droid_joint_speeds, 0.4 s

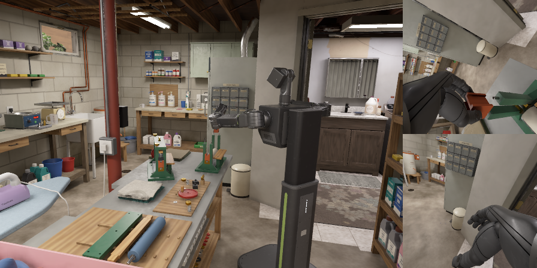R joints 114 82 -112 90 -108 47 -114, 575 -505 311, 36 30 -88, 74 -67 7, 64, tips 13 1 104, 18 77 106, 3 78 106, -10 78 102, -23 77 91. L joints 80 15 -70 66 54 -65 -5, 691 34 263, 27 27 -92, -67 74 2, 24, tips 13 -19 104, 18 -56 106, 4 -56 105, -11 -56 102, -23 -52 92. Torso joints 769. Base. Camera -1109 1301 667, 83 -52 -20, -52 -85 2

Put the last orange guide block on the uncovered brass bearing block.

[0.00, 0.00, 0.00, 0.00, 0.00, 0.00, 0.00, 0.21, 0.000, 0.000, 0.000, 0.000, 0.000, 0.000, 0.000, 0.000, 0.000, 0.000, 0.000, 0.000, 0.000, 0.000, 0.000, -0.10, 0.00, -0.03, -0.01, -0.08, 0.08, 0.03, 0.89, 0.000, 0.000, 0.000, 0.000, 0.000, 0.000, 0.000, 0.000, 0.000, 0.000, 0.000, 0.000, 0.000, 0.000, 0.000, 0.000, 0.000, 0.000, 0.000]
